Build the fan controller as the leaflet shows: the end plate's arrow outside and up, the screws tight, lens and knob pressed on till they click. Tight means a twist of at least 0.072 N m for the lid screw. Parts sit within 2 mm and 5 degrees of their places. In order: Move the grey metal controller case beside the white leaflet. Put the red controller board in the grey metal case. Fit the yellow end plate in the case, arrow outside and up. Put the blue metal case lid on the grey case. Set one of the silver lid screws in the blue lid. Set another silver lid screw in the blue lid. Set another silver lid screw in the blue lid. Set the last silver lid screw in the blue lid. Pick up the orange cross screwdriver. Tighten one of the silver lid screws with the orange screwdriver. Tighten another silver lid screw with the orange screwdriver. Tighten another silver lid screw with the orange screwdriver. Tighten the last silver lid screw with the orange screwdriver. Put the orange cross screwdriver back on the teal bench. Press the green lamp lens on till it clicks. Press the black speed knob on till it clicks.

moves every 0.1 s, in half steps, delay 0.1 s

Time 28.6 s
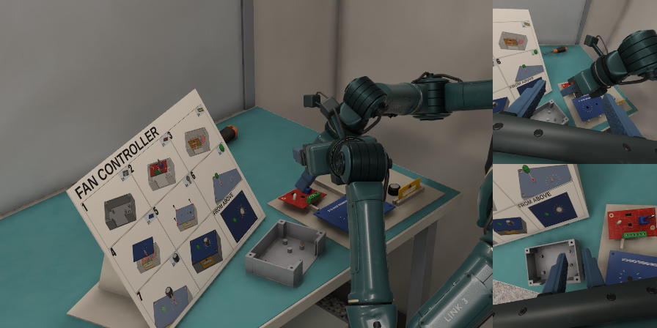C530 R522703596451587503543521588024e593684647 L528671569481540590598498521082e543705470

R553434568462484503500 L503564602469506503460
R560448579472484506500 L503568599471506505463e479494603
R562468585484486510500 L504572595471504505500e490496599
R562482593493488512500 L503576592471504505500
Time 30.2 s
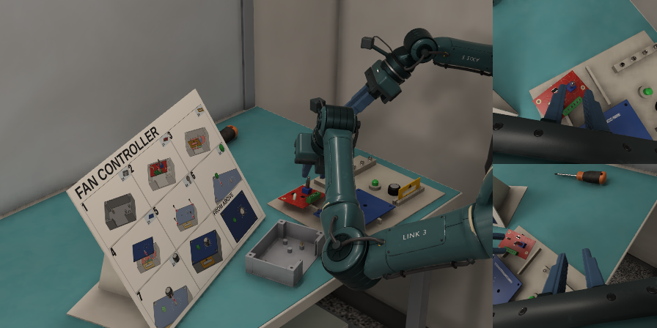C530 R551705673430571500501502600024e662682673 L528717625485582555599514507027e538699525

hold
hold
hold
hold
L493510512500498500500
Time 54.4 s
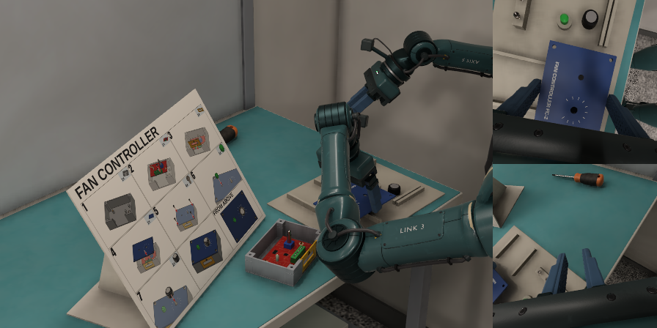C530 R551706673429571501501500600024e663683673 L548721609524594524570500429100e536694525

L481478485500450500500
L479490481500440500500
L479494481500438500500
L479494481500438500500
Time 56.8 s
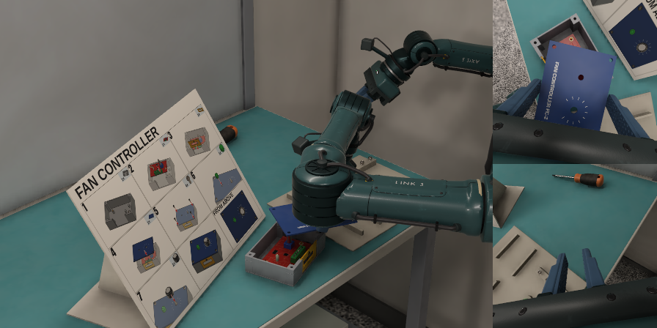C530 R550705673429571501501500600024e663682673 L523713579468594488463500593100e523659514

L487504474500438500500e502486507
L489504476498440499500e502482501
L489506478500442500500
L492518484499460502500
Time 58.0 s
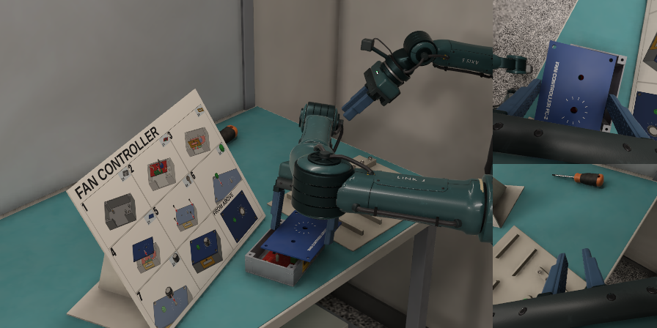C530 R551706673429571501501500600024e662683673 L518718571484594470412500547100e524657514

L467506507
L469510506
L482514503
L496516502
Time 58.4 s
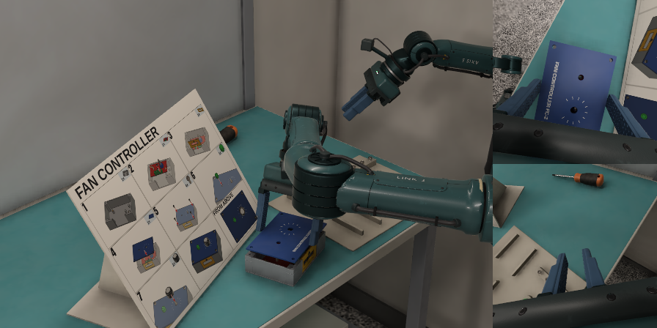C530 R551706673429571501502500600024e662683673 L511720572485594470411500547100e524658515

L502510501
hold
hold
L500502500
L498506499
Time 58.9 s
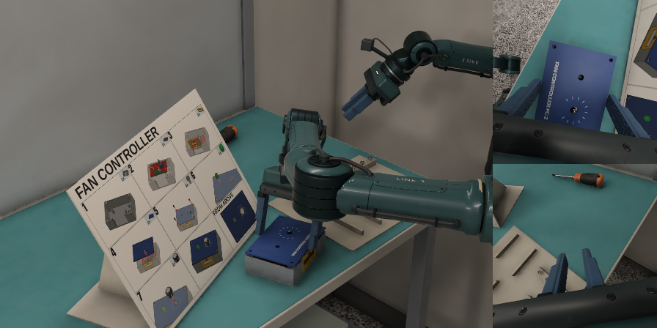C530 R551706673429571501501500600024e662683673 L511722573484594470412500547100e524659515

L498506499
L500506500
hold
L500506500498500499500
hold
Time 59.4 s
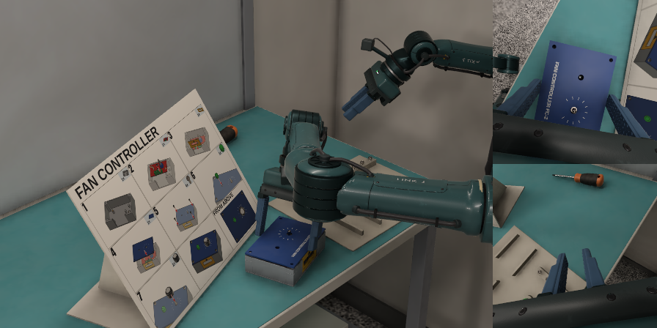C530 R551706673429571501501500600024e662683673 L511723573484594470411499547100e524660515

hold
L500504497
L500502497
hold
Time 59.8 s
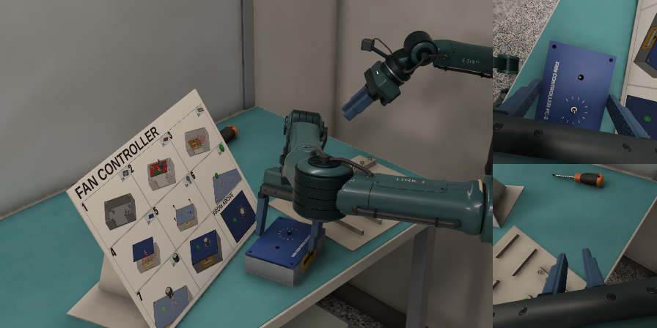C530 R551706673429571501501500600024e662683673 L511723573483594470412499547100e524659515

L501502498
hold
L503502500
hold
L502502501
hold
L499502502
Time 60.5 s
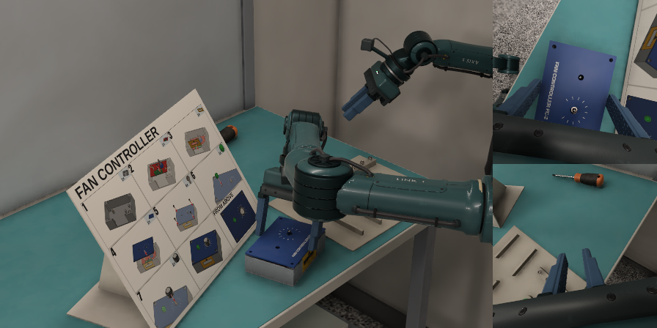C530 R551706673429571501501500600024e662683673 L512723573484594470411500546100e524659516

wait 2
L497502500
hold
L498502499
L500500497
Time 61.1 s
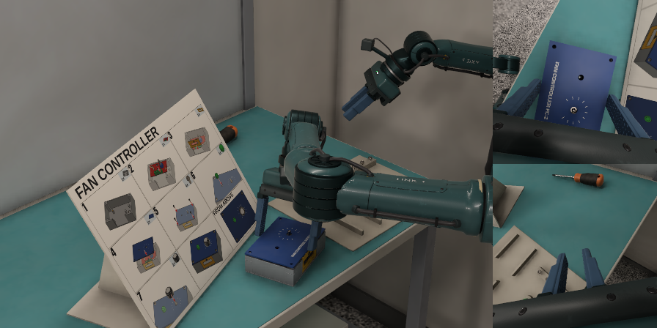C530 R551706673429571501501500600024e662683673 L511723573484594470412500547100e524660516

hold
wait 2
L502500501
L502502501
L502504501
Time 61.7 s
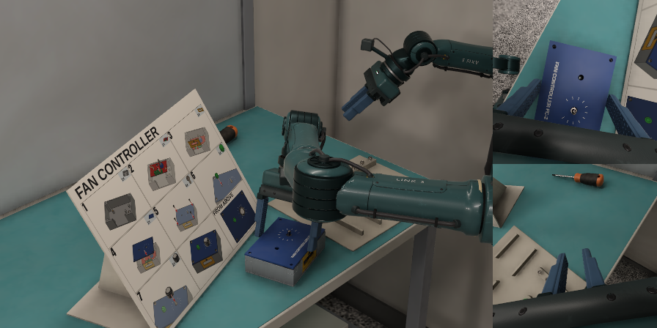C530 R550706673429571501501500600024e662683673 L511723572484594470412500547100e524660515

hold
hold
L500502500498500499514
L500502500498500499509
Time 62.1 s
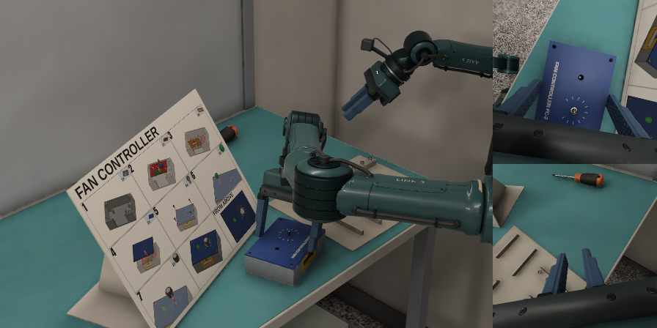C530 R551706673429571501501500600024e662683673 L511723572484594470411500546100e524660515

hold
hold
hold
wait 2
Re493528489
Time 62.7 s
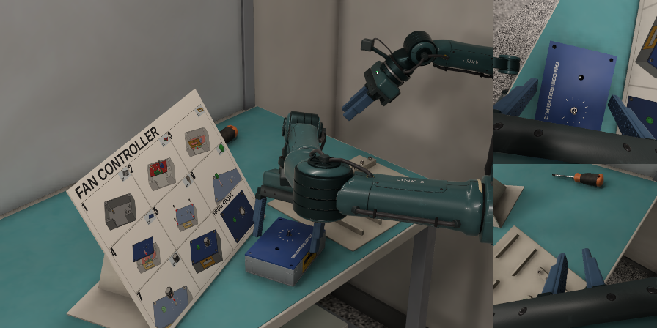C530 R551706673429571501501500600024e662683673 L511723572484594470411500546109e524660516

Re487552482
R500502503e485558478
Re479558475
R502500501e474560472
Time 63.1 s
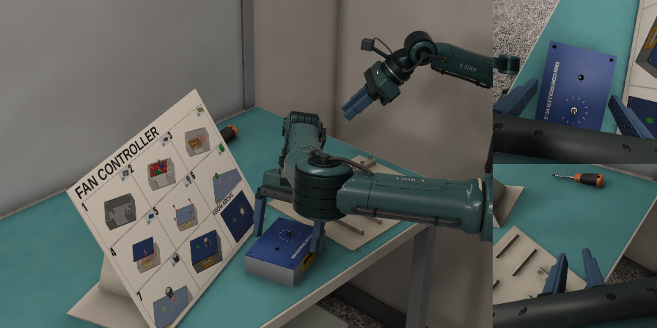C530 R550705673429571501501500600024e660692670 L511723573484594470411500546109e524660516

Re469560468
Re466558465
Re471542472
hold
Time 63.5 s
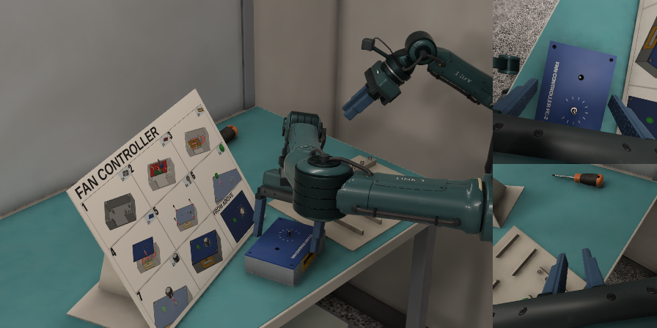C530 R551706673429571501501500600024e654705663 L511723573484594470411500546109e524660516

hold
L500496500
L500478500
L500460497500504500500
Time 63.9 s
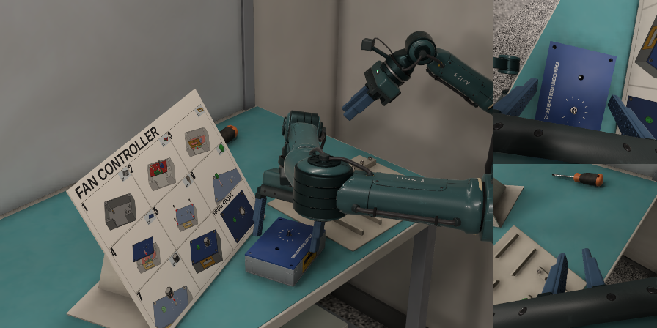C530 R550706673429571501501500600024e652707661 L511723572484594470411500546109e524659516

R502500501 L494450485499524502500
L487450474495546503500
R500500500 L482456465493562505500
L481460459495574506500
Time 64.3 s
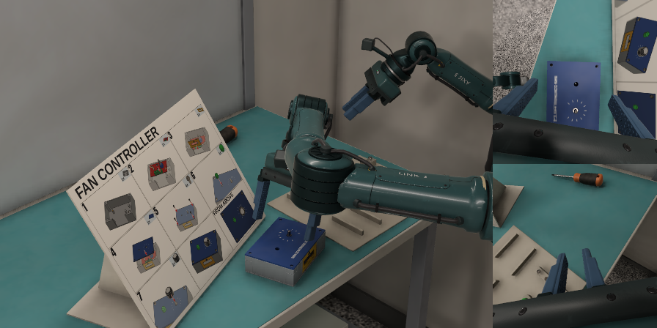C530 R551706673429571501501500600024e652707661 L510712569475593472426500567109e523653511

L481464459497576508500
L485468465495570509460
L487476472497558508460
L489480476498548506460
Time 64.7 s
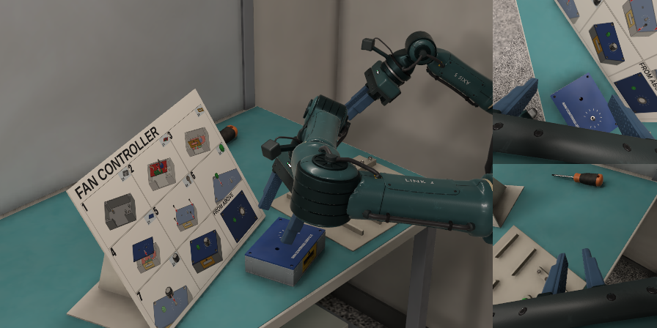C530 R551706673429571501501500600024e652707661 L506704560457590488472499596109e523647495

L490480477499548504500
L489478476499554504500
L490480477501552506500e519494425
L492482478501550506460
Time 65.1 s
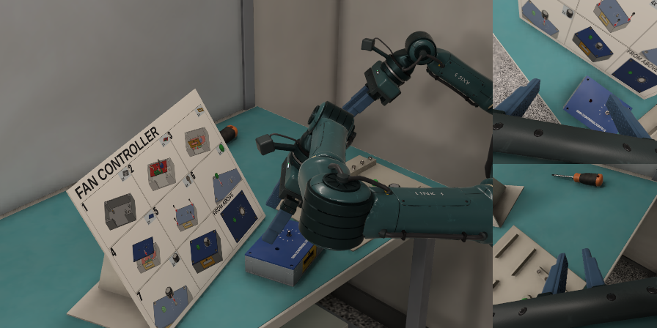C530 R551706673429571501501500600024e652707661 L504699555452588506511500599098e525646479

L493482477501550506460
L493482477503550505466
L493482477503552505500
R501500498500500500493 L493482477503554505500
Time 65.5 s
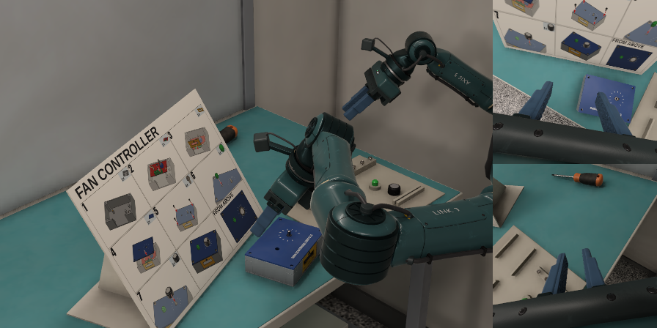C530 R551706673429571501501500600024e652707661 L502695550454585526548500588062e531647463

R513504493 L495484478505550504500
R530508485500498500500 L497486478505546504500
R553516476500494500500e554512484 L499484476505552504500
R566524468500492500500 L497484475506558502500
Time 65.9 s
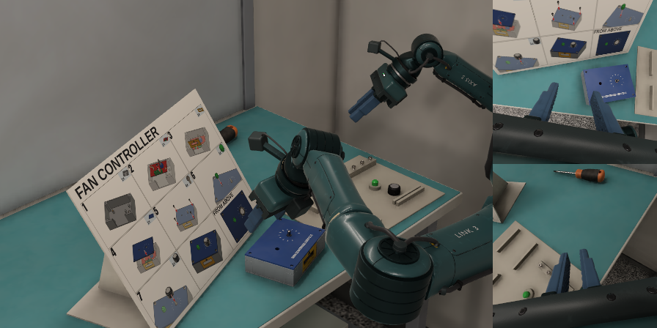C530 R555707671429571500500500600017e656707661 L501692544464582544578500563050e539651449

R566530468500492500500 L497486475506554502500
R555532472500494500500 L499488476506548502500
R536538480498496499500 L500486472506556502500
R517542485498496499500 L501484467507564501500
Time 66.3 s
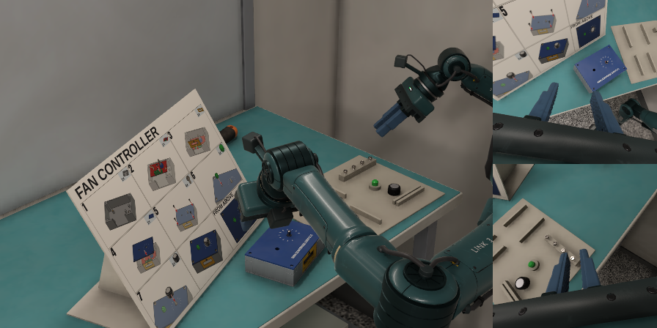C530 R568714664429570496494500600017e671711654 L501688539484580559596499527050e545654442

R499540492 L500486472507556501500
R490532497 L501492480507540501500
R490516500 L502496491504520501500
R496504499 L501500498500506500500
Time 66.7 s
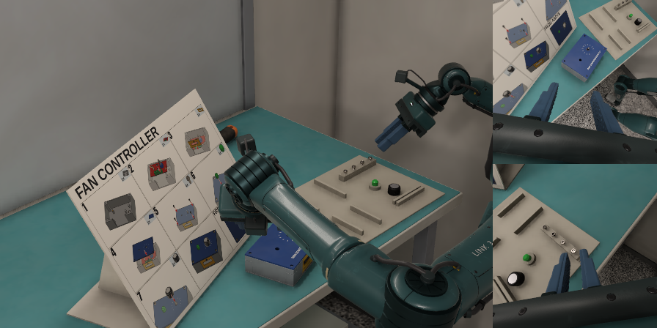C530 R568721662430571495493500600017e674713650 L501686533506576565600500491050e545655441

Le498494503
hold
hold
hold
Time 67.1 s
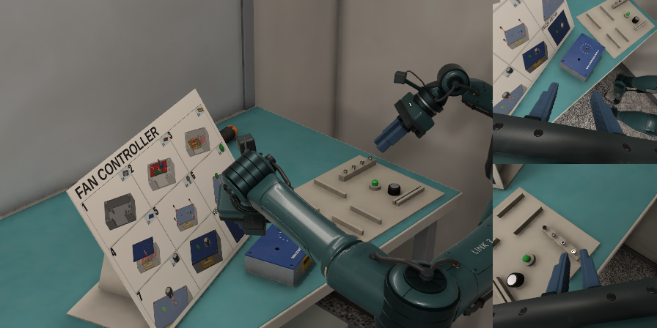C530 R568721662430571495493500600017e674713650 L501686533507576564599500490050e545655442

hold
R483510496
R467520494
R471526495
R485526496
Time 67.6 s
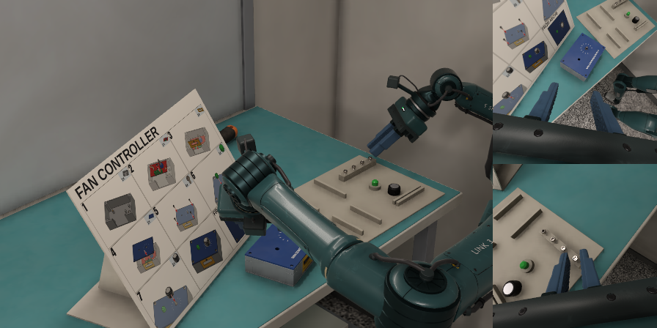C530 R563725662430571495493500600017e671714650 L501686533507576564599500490050e545655442

R494516498
hold
hold
R500500500500500500483
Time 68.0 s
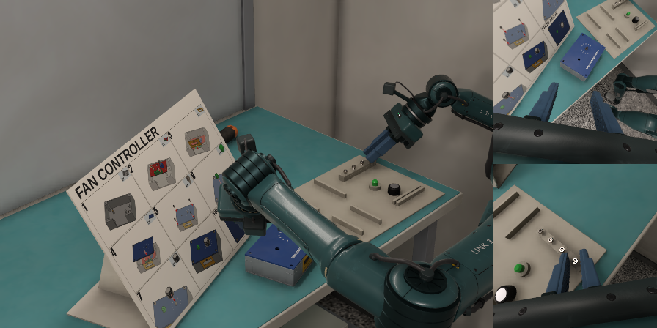C530 R562727661430571495493500600017e670716649 L501686533506576564599500490050e545655442

hold
hold
hold
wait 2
R500480500e493502505
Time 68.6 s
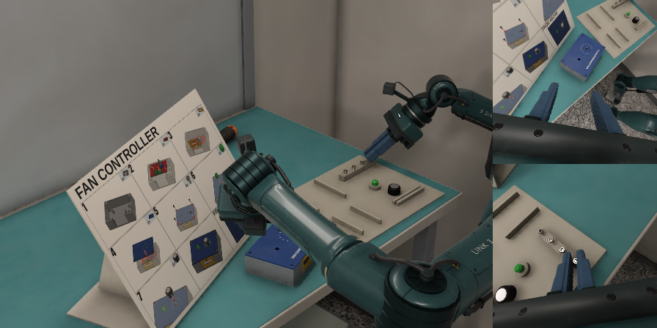C530 R562727661430571495493500600008e670716649 L501686533506576564599500490050e545655442

R500460500
R500444500
R497436495
R485444470501498496500
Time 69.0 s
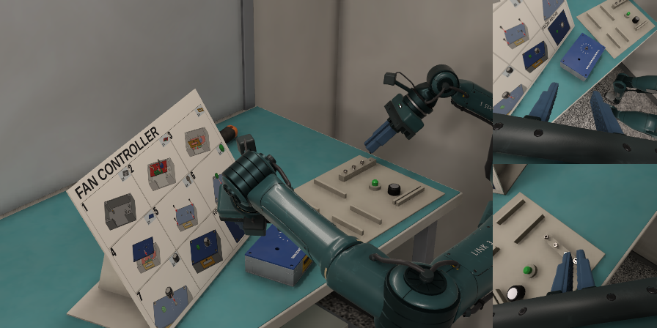C530 R562720661430571495493500600008e667714652 L501686533507576564599500490050e545655442

R471456444499496492500
R460462422499494489500e417494518
R454464407499492489500e394498508
R450466402499492489500e383496499
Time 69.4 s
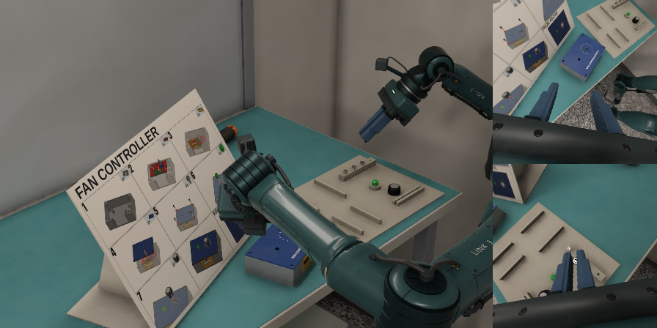C530 R556709650434575493491501600008e654711658 L501686533506576564599500490050e545655442

R449470400499492489500e378494487
R446476401499492489500
R445482400497490490500e394474482
R442488400498488493500e406472476
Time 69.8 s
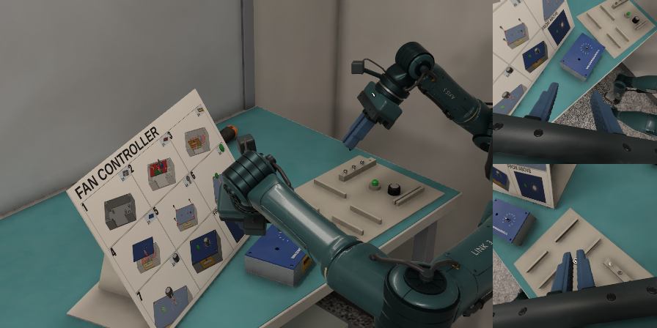C530 R545703628441580489485503599008e628710655 L501686533506577564599500490050e545655442

R441494401497488495500
R436504403496488499500
R434512404496486502500
R431518407496484505500
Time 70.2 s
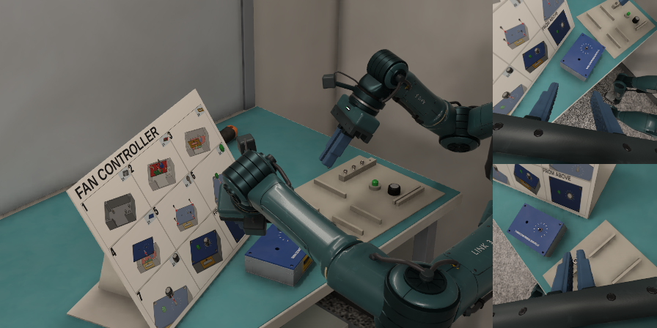C530 R531702606446583483477505597008e608705647 L501686533506577564599500490050e545655442

R428522407497482508500e453504440
R427528411496482512500e465510441
R426530413496480517500e471510446
R428530417497480523500e479508450
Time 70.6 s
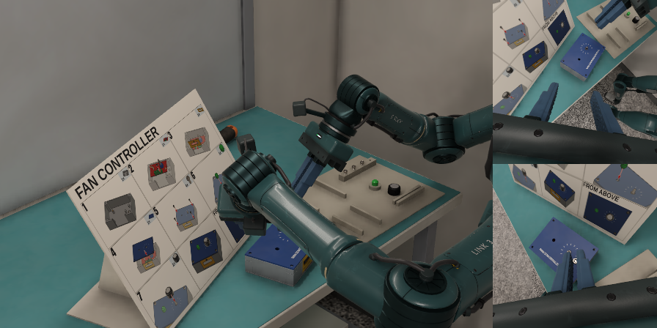C530 R515707586446580474464506593008e596705635 L501686533506577564599500490050e545655442

R433530426497482523500e485508455
R456532452498488516500
R481534479498494509500
R494522495
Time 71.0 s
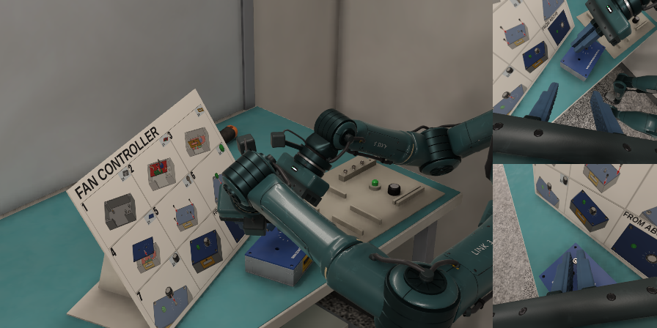C530 R502714571439572467452500588008e592706625 L501686533506576564599500490050e545655442

hold
hold
hold
R485504493
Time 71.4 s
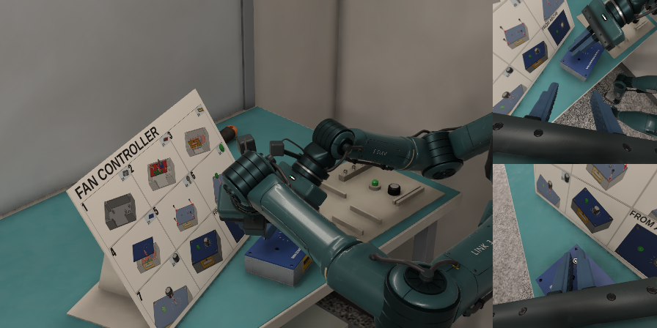C530 R501716570438571465451500587008e593707625 L501686533507576564599500490050e545655442

R473506486
R470510483
R473514486
R483516492
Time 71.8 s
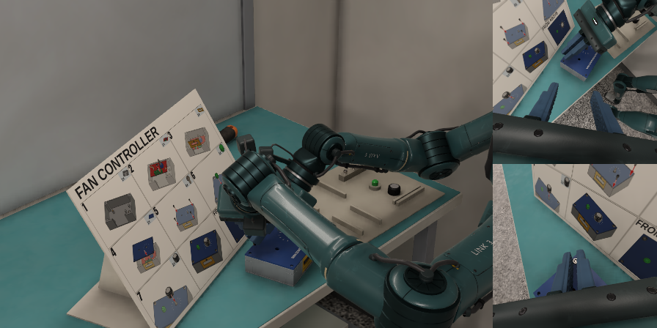C530 R495718567438571465451500587008e590705621 L501686533506576564599500490050e545655442

R494514498
R500508500
hold
R500502500
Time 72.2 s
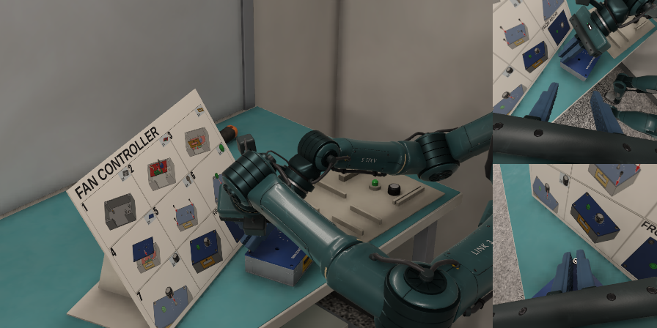C530 R494721567438570465451500587008e590705620 L501686533506576564599500490050e545655442

hold
hold
R501504498
R501510498
R500512500
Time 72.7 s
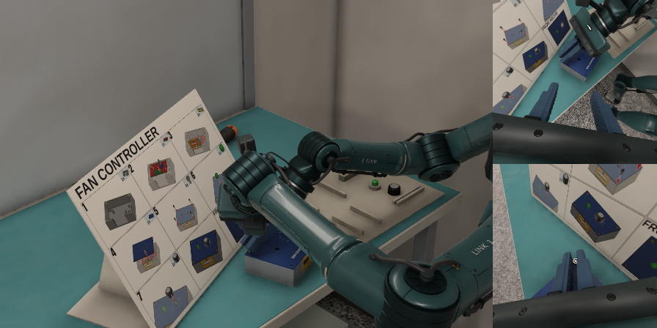C530 R494721566438571465451500587008e590706620 L501686533506576564599500490050e545655442

R500510500
hold
hold
R500502500500500500514
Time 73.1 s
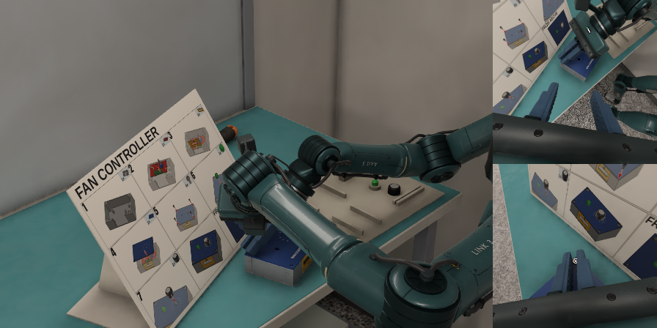C530 R494723566438570465451500587008e590706620 L501686533506576564599500490050e545655442

R500502500501500498508
hold
R500502500
hold
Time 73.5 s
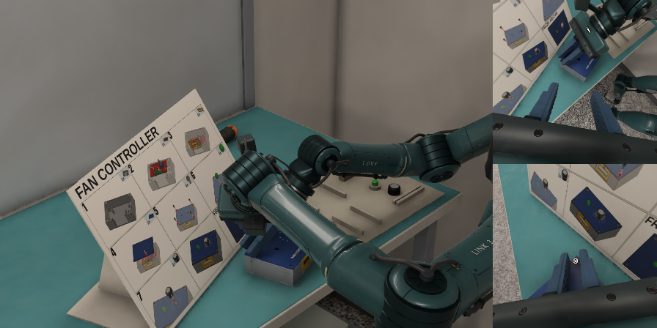C530 R494723566438571466451499587016e590706619 L501686533506576564599500490050e545655442

hold
R500482500
R503460502498500499500
R515444517496502499500
R533442536494506498500
